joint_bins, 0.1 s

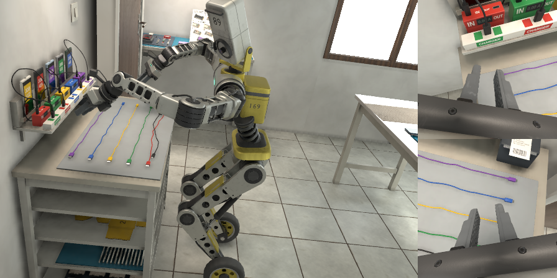R joints 109 71 -105 128 -118 65 37, 475 -258 167, 65 6 -75, 36 -90 25, 26. L joints 108 62 -101 100 -108 54 17, 592 299 220, 73 -9 -68, -36 -89 -27, 22. Torso joints 292. Base. Camera 194 1541 792, -5 -89 -45, -99 0 13

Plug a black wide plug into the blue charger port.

129 127 127 127 136 132 116 60 133 128 123 134 133 135 120 52 128 128 128 128
